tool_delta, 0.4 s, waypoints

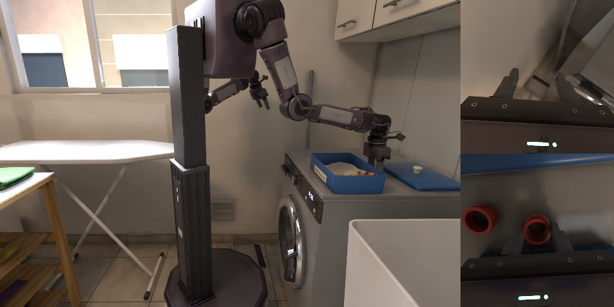R 597 381 942, 11 99 0, 2 0 -100, 44. L 204 175 1503, 41 85 34, 53 8 -85, 60. Base. Camera 407, 0 30 95, 100 0 0

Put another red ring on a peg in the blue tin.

R502504419500500500492 L500500500500500500500 B500500500
